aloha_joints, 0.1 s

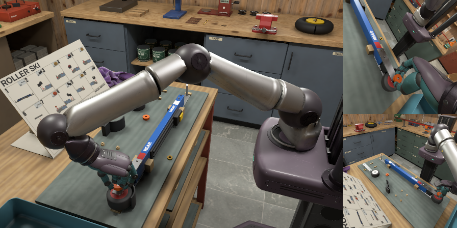R joints -25 65 34 45 -22 112 -164, 486 320 94, 0 0 -100, -82 -57 0, 20, tips 15 29 124, 24 63 125, 7 64 125, -10 42 56, -22 42 51. Torso joints 680. Base. Camera 176 784 676, 27 -79 -55, -94 -33 1
[-0.443, 1.134, 0.596, 0.785, -0.385, 1.959, -2.869, 0.20, 0.015, 0.029, 0.124, 0.024, 0.063, 0.125, 0.007, 0.064, 0.125, -0.010, 0.042, 0.056, -0.022, 0.042, 0.051, 0.680, 0.000, 0.000, 0.000]

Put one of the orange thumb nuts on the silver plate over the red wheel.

[-0.406, 1.137, 0.598, 0.782, -0.288, 1.927, -2.701, 0.05, 0.016, 0.043, 0.120, 0.023, 0.057, 0.124, 0.006, 0.056, 0.122, -0.010, 0.042, 0.056, -0.022, 0.042, 0.051, 0.680, 0.000, 0.000, 0.000]
